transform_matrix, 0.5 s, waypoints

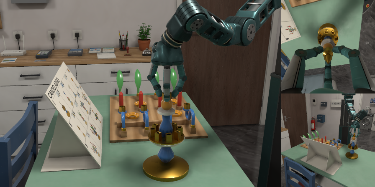R 646 79 258, 0 0 -100, -41 91 0, 31, tips 0 -24 152, 20 12 152, -21 12 153. Base. Camera 1165 828 571, -47 -82 -32, -87 50 -1
matrix: -0.910 -0.415 -0.002 0.646 -0.415 0.910 0.004 0.079 0.000 0.005 -1.000 0.258; gripper: 0.031; thumb: 0.000 -0.024 0.152; index: 0.020 0.012 0.152; middle: -0.021 0.012 0.153
base: 0.000 0.000 0.000

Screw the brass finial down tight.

matrix: -0.069 -0.998 -0.002 0.645 -0.998 0.069 0.005 0.077 -0.005 0.002 -1.000 0.258; gripper: 0.033; thumb: 0.000 -0.025 0.152; index: 0.022 0.012 0.153; middle: -0.021 0.013 0.153
